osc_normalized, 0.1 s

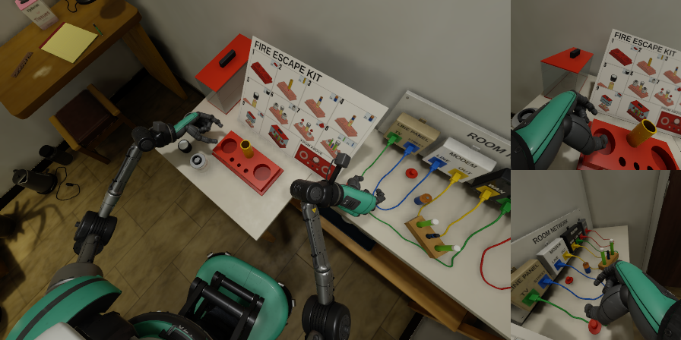R 652 -264 113, 70 -22 -68, -29 -96 0, 25, tips 15 19 124, 15 74 125, 7 43 74, -10 40 66, -22 39 60. L 633 227 99, 19 -77 -62, -97 -23 -1, 28, tips 15 -17 124, 15 -77 126, 6 -44 74, -10 -40 66, -21 -39 59. Base. Camera 401 -132 754, 24 26 -94, 44 -89 -13

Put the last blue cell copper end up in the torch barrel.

[0.014, -0.117, -0.018, -0.012, 0.003, -0.099, 0.48, 0.000, 0.000, 0.000, 0.000, 0.000, 0.000, 0.000, 0.000, 0.000, 0.000, 0.000, 0.000, 0.000, 0.000, 0.000, 0.000, 0.000, 0.000, 0.000, 0.000, 0.000, 0.43, 0.000, 0.000, 0.000, 0.000, 0.000, 0.000, 0.000, 0.000, 0.000, 0.000, 0.000, 0.000, 0.000, 0.000, 0.000, 0.000, 0.000, 0.000]
